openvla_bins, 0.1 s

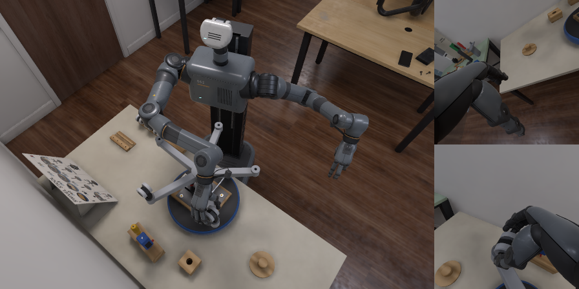R -19 260 1122, 36 69 63, -59 69 -42, 54, tips 17 12 124, 27 82 125, 6 82 125, -16 82 121. L 529 92 1348, 2 53 85, 33 -80 49, 96, tips 17 11 122, 29 -103 124, 6 -105 125, -13 -41 67. Base. Camera 1516, -1 -54 -84

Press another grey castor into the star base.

128 128 128 128 128 128 139 128 128 128 128 128 128 128 128 128 128 128 128 128 128 128 128 128 128 255 128 128 128 128 128 128 128 128 128 128 128 128 128 128 128
